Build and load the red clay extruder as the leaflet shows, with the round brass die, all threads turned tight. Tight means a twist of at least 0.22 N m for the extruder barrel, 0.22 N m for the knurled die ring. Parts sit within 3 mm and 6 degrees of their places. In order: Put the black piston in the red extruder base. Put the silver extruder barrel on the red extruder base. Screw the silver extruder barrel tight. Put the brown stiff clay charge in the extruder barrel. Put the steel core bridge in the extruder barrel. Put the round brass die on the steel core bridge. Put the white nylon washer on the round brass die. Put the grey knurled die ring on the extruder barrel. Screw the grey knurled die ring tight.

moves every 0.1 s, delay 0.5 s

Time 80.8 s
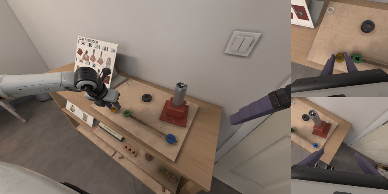C541 R573556290507592538598500482128e627524228 L459604351508591541598500481039e384539296 E521541

L544471498500505500500e538485520
L545472498501505499500
L544471499501505499500
L543471498500505499500
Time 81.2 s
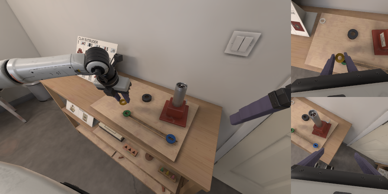C541 R573556290507592538598500482128e627524228 L475590351510591539597500475039e395534307 E521541

L544471498500505500500
L544471498501504500500
L543472498501504499500
L542474499501505499500
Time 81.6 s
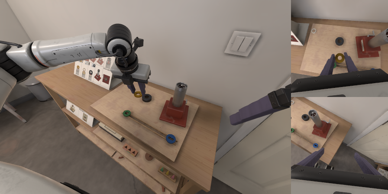C541 R573556290507592538598500482128e627524228 L495577350513591539595500468039e412527316 E521541

L539482499501505499500
L536491498501504499500
L530501499501504499500
L524507500
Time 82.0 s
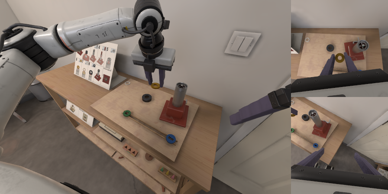C541 R573556290507592538598500482128e627524228 L514564349515591537592500461039e431520320 E521541

L517509500500502499500
L510508499
L504504500500501500500
L501501500
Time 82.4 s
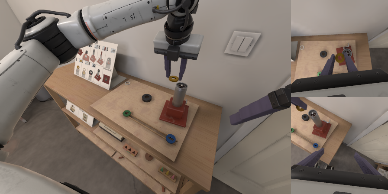C541 R573556290507592538598500482128e627524228 L532556348519591537589500455039e447515319 E521541

hold
hold
L500503500
L500506500
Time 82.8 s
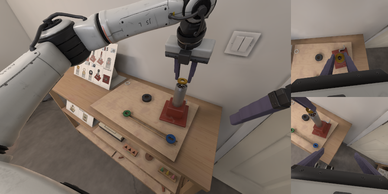C541 R573556290507592538598500482128e627524228 L540559348520591536588499452039e453517319 E521541

L500508500
L500508500
L500506500
L500504500
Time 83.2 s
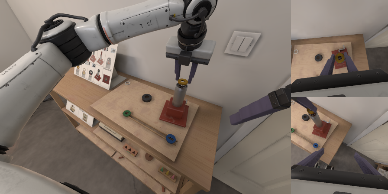C541 R573556290507592538598500482128e627524228 L540560348520591536588500452039e454517319 E521541

hold
hold
hold
L500500500500500500511
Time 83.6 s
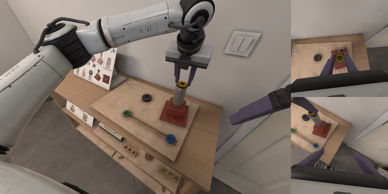C541 R573556290507592538598500482128e627524228 L540563348520591536588500452039e453519319 E521541

hold
hold
hold
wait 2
L496495503
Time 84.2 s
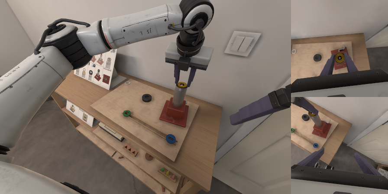C541 R573556290507592538598500482128e627524228 L540564348520591536588500452039e453519319 E521541

L492487508500499500500
L485478514
L479472520501499500500
L475475525501498500500
L472483527500498500500
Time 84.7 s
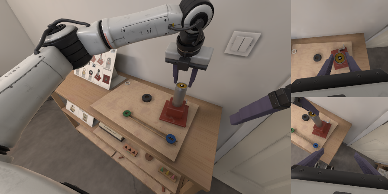C541 R573556290507592538598500482128e627524228 L540564348520591536588500452050e453519319 E521541

L470493530500498500500
L468502532501498500503
L467511533501498500500
L466518533501498500504
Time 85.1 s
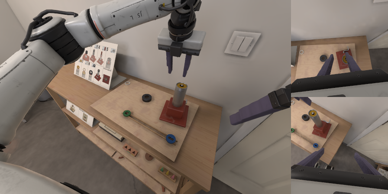C541 R573556290507592538598500482128e627524228 L533554355520591537588500453050e449516319 E521541

L465521534501498500500
L464521535501498500500
L465521535501498500500
L465521534
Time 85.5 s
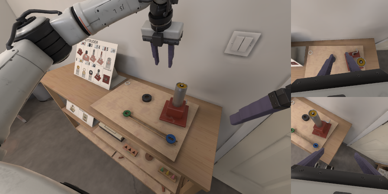C541 R573556290507592538598500482128e627524228 L521551367519591538590500456050e441516319 E521541

L465522534501498500500
L465521534501498500503
L466522533501498500500
L468523531501498499504
